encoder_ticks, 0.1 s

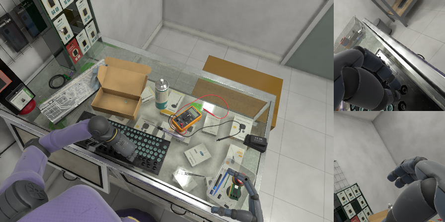R joints 40 19 -6 122 -93 60 -134, 444 -90 329, -24 96 -12, 89 27 37, 83, tips 17 -11 104, 26 92 107, 7 92 107. L joints 17 50 -8 131 78 -85 -35, 369 246 47, 11 3 -99, -22 97 0, 0, tips 17 -34 106, 26 -46 106, 7 -46 106. Torso joints 343. Camera 277 -20 855, 38 32 -87, 70 -72 4
2500,2265,1978,3431,987,2730,523,83,17,-11,104,26,92,107,7,92,107,2244,2612,1954,3540,2931,1079,1649,0,17,-34,106,26,-46,106,7,-46,106,343

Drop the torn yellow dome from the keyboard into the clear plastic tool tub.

2500,2265,1978,3431,987,2730,523,83,17,-11,104,26,92,107,7,92,107,2244,2611,1982,3518,2991,1080,1643,0,17,-36,105,26,-45,106,7,-47,106,343
